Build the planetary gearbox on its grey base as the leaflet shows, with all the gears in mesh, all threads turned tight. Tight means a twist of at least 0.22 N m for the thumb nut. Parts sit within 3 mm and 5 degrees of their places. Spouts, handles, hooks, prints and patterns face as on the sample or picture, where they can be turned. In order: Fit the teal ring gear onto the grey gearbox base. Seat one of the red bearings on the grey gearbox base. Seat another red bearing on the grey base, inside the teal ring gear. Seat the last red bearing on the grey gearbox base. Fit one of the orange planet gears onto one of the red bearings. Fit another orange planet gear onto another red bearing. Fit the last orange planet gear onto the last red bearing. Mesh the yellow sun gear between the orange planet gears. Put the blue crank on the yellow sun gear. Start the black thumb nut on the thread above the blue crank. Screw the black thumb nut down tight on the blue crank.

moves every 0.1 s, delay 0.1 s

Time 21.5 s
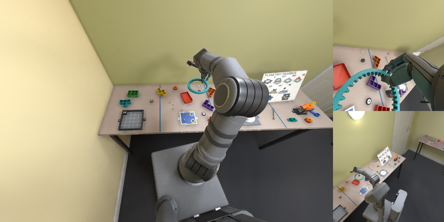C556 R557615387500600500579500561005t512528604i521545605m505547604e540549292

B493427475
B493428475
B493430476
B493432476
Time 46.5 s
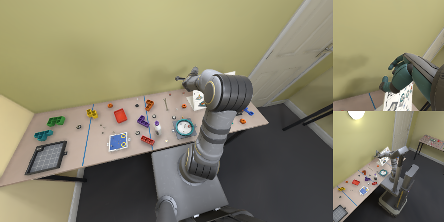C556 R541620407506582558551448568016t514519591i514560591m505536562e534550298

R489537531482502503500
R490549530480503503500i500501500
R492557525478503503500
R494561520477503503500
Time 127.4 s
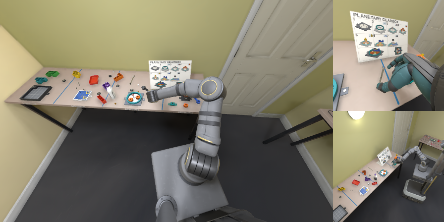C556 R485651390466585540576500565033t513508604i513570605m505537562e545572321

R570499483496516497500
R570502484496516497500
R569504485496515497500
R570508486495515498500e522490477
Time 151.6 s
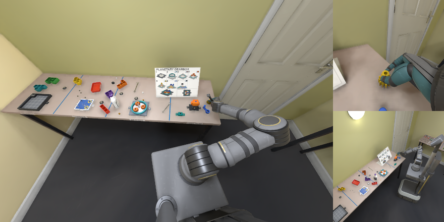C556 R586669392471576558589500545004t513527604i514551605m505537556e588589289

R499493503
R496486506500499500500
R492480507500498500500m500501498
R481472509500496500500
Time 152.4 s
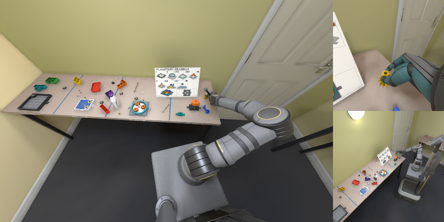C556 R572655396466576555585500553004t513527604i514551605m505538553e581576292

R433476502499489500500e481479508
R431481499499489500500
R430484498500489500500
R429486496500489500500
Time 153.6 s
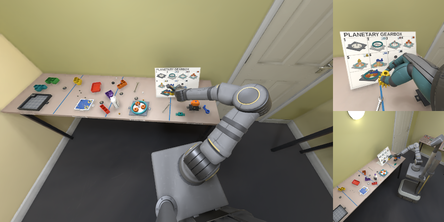C556 R504643392449576539560499580004t513527604i514551605m505538553e563567307

R430500488499489501500e475507525
R430501487500489500500e473509526
R430503486500489500500e470511526
R431505485500489500500e468512526
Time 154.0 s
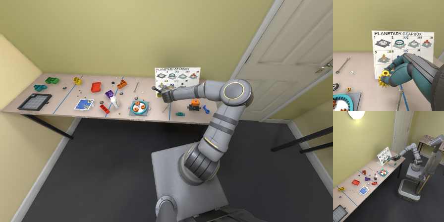C556 R484643388445576533551500586004t513527604i514551605m505538553e557569313

R432507483500489500500e467514524
R436510480500489500500e467516522
R443513478500490500500e470516519
R459515478500492500500t503517494m500500499
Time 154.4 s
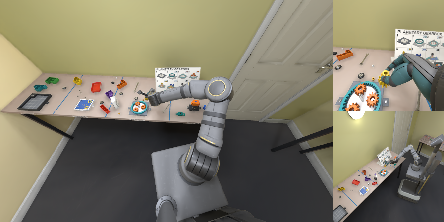C556 R462646382441577526540500592004t513527604i514551605m505538553e547573321

R474514482500494501500
R488510488
hold
hold
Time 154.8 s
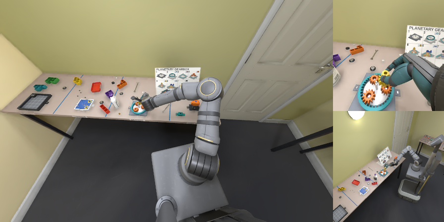C556 R453650377439576522534500594004t514527604i514551605m505538552e540577325

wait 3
R501499500
R502499500
hold
hold
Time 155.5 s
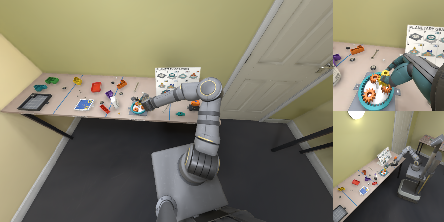C556 R453650377439576522534500594004t514527604i514551605m505538552e541577325

hold
R497500501500497499500
R493501503501494498500
R487503505502488498500
R483505507502484498500
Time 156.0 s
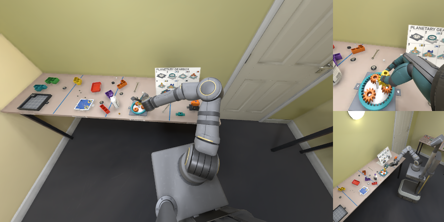C556 R452650377439577520530499595004t514527604i514551605m505538552e540578326

R484505506502484498500
R487506505502487498500
R493510503501492499500
R496514502
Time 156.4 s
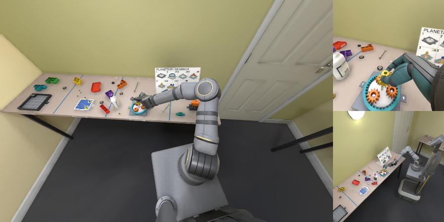C556 R447652378439578512515497599004t514527604i514551605m505538552e539579327

R499517501e501515507
R500518500e501518508
R501518500e501516507
R501518500
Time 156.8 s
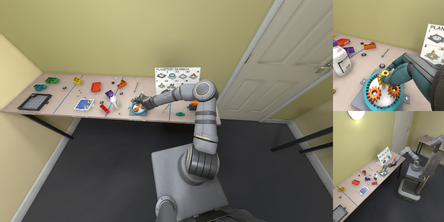C556 R446657379439578510512497599004t514527604i514551605m505538552e539583329

R500519500
R500518500
R500513500500502500500
R501507499500505500500
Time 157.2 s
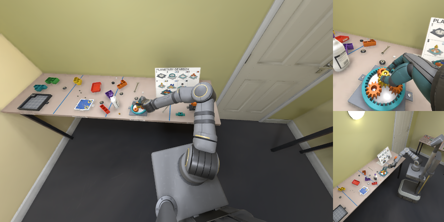C556 R446664379438578510512497599004t514527604i514551605m505538552e538589331

R501504499500509500500
R500502499500511500500
R500502499500513500500
R500502499500513500500
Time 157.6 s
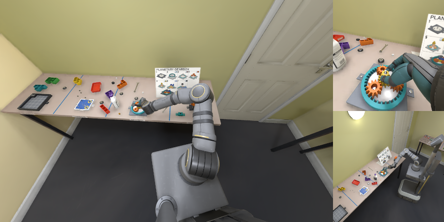C556 R446666379440578516521497598004t514527604i514551605m505538552e535590332

R500502499500512500500
R500501499500509500500
R500500500500506500500
Re499504501
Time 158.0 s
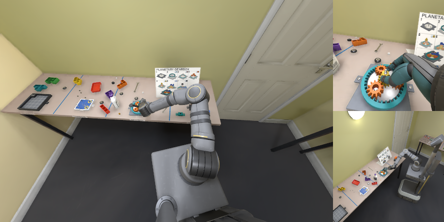C556 R446667379442578523533497594004t514527604i514551605m505538552e532591332

hold
R501500500
hold
hold
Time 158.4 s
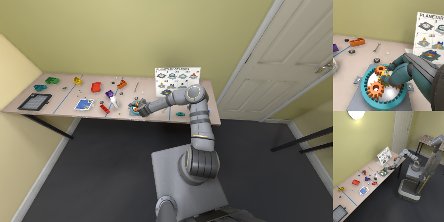C556 R446666379442578524535497594004t514527604i514551605m505538552e532592332

Rt501509497i501491497
Rt499500500i500499500
Rt500499500i500501500
Rt500499500i500501500
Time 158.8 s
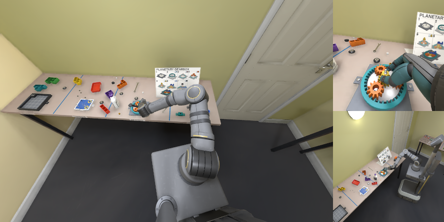C556 R446666379442578524535497594007t514525604i514553606m505538552e532592332

Rt500498500i500502500
Rt500497500i500502500
Rt500491500i500509500m500499504
Rt499488500i499512500m500500505
Rt499490500m500500506
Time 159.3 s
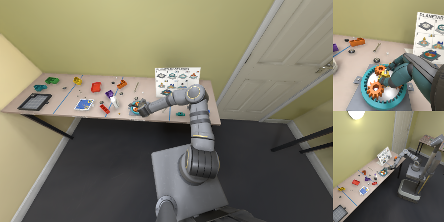C556 R446667379442578524535497594018t514518605i513561606m505537555e532592332

Rm500500505
Rm500500504
Ri500501500m500500503
hold
hold
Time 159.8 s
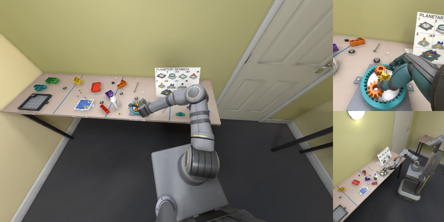C556 R446667379442578524535497594027t513512604i513567606m505537561e532592332

Rm500500501
hold
R503496499500501500500
R507491498500502500500
R517484496500504499500
R531478494499507498500
R545475492498509497500
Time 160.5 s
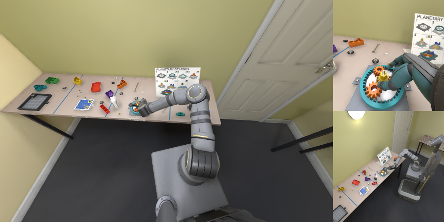C556 R449664378444578526537496593027t513512604i513567606m505537562e535588331

R556475491498511497500e535468481
R563479491498512496500e539470478
R567483491497513496500e539472475
R569486491497513496500e538473471
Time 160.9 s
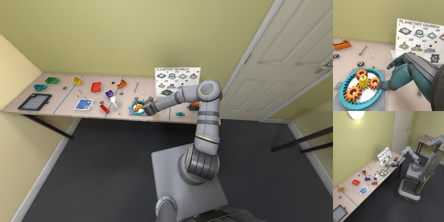C556 R464657376449580530547497588027t513512604i513567606m505537562e544580326

R569488491497513497500e536474468
R570491492497513497500e534476465
R570492492497513497500e532478463
R569494493497513497500e529480461
